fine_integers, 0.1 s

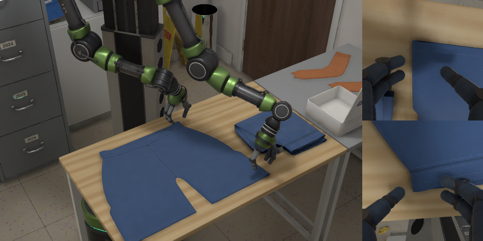R 31 260 834, 0 0 -100, 79 -61 0, 49, tips 0 -34 145, 12 33 147, -12 33 147. L 198 669 834, 0 -1 -100, 81 -58 0, 49, tips 0 34 146, 12 -32 146, -12 -32 146. Base. Camera 1635 847 2158, -74 -26 -62, -33 94 -1
3103,26044,83351,28184,13843,75,4947,0,-3377,14536,1152,3281,14678,-1151,3281,14678,19760,66909,83397,27935,14313,-92,4915,0,3391,14568,1152,-3234,14626,-1151,-3234,14626,0,0,0

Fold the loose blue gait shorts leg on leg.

3240,26162,81585,28201,13839,76,4985,0,-3403,14539,1152,3317,14683,-1151,3317,14683,19901,67038,81572,27943,14310,-76,4919,0,3400,14488,1151,-3271,14631,-1151,-3271,14631,21,12,0
